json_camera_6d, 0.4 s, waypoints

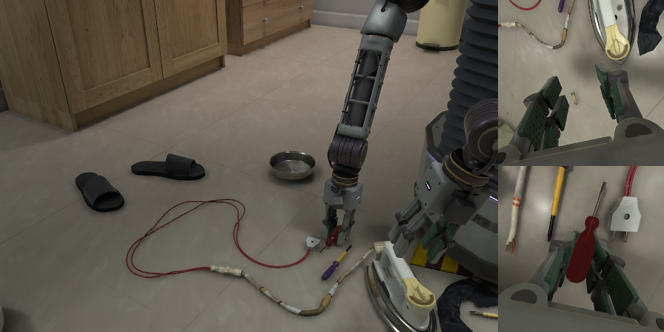R 229 172 1185, -4 91 42, -79 -28 54, 25. L 281 129 771, -26 77 58, 96 20 17, 50. Camera 756, -2 -87 -49
{"right": {"position": [0.229, 0.172, 1.185], "rotation": [-0.609, 0.315, -0.728, -0.792, -0.284, 0.540], "gripper": 0.025}, "left": {"position": [0.281, 0.129, 0.771], "rotation": [-0.020, -0.602, 0.798, 0.964, 0.199, 0.174], "gripper": 0.050}}

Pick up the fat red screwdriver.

{"right": {"position": [0.243, 0.163, 1.199], "rotation": [-0.609, 0.314, -0.729, -0.793, -0.284, 0.540], "gripper": 0.020}, "left": {"position": [0.281, 0.129, 0.771], "rotation": [-0.020, -0.602, 0.798, 0.964, 0.199, 0.174], "gripper": 0.049}}
